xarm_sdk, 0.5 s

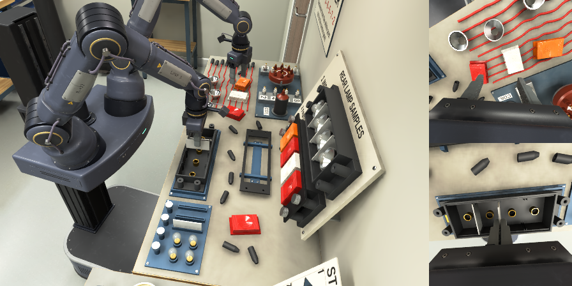R 401 30 87, 0 0 -100, 16 -99 0, 1. L 435 414 133, 0 0 -100, 34 94 0, 68. Base. Camera 681 -679 773, -22 71 -67, 95 31 2
right.set_servo_cartesian([401.3, 30.0, 87.4, 179.9, -0.2, 9.5])
right.set_gripper_position(10)
left.set_servo_cartesian([435.2, 414.5, 132.9, -179.9, 0.3, 159.9])
left.set_gripper_position(524)
base.move(0.0, 0.0, 0.0)

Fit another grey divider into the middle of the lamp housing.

right.set_servo_cartesian([400.7, 28.7, 76.9, 179.9, 0.6, 9.5])
right.set_gripper_position(3)
left.set_servo_cartesian([435.1, 414.4, 132.9, -180.0, 0.3, 159.9])
base.move(0.1, 0.0, 0.0)
